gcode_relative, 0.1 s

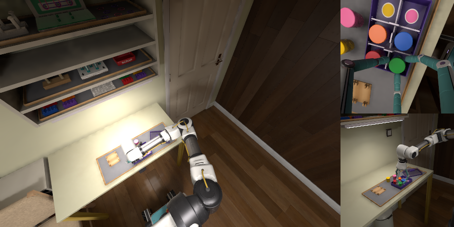R 508 -8 50, 13 2 -99, -96 24 -13, 40, tips 0 -26 199, 24 13 199, -22 13 199. Camera 50 -46 1111, 51 -32 -80, -54 -84 0

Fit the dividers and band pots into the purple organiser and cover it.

G91 G1 X1.1 Y0.0 Z6.3 A0.0 B0.0 C0.0 S42.4
